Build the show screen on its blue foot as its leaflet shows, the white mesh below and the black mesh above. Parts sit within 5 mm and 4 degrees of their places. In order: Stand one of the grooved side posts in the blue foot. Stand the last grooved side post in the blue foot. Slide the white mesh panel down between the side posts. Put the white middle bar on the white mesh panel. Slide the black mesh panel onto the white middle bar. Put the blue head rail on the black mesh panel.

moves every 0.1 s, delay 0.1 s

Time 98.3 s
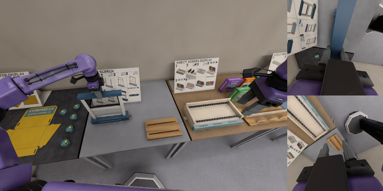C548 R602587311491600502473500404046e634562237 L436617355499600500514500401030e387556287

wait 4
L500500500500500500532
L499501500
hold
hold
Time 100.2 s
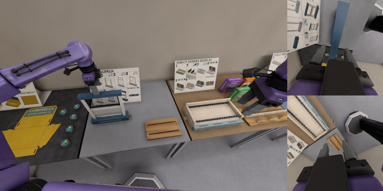C548 R602587311491600502473500404046e634561237 L436601355499600501514501401062e388550286

L500479500
L500490500
hold
hold
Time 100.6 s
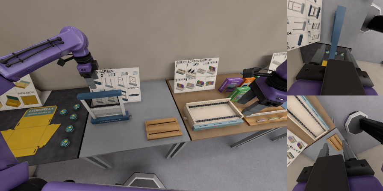C548 R602586311491600502473499404046e634561237 L436591355499600500514501401062e390546286

hold
hold
hold
hold
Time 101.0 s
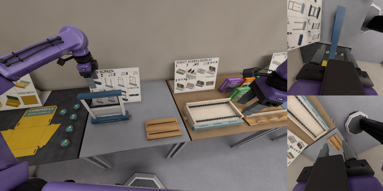C548 R602586311491600502473500404046e634561237 L436591355499600500514500401062e390546286

hold
hold
hold
hold
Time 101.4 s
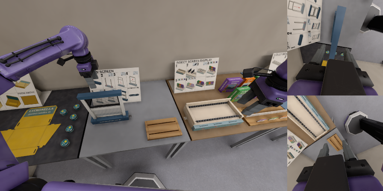C548 R602586311491600502473500404046e634561237 L436591355499600500514500401062e390546286

done
